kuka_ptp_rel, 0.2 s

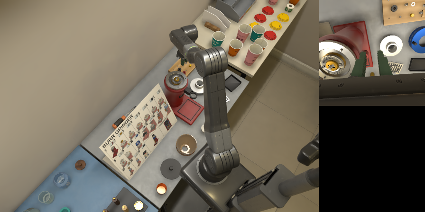R joints 25 48 64 0 69 -30, 578 -315 292, -1 0 -100, 9 -100 0, 22. Torso joints 532. Base. Camera 37 448 1450, 32 -35 -88, -69 -73 3

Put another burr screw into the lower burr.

PTP_REL {A1 2.46, A2 6.25, A3 -6.67, A4 0.30, A5 0.13, A6 -0.38}
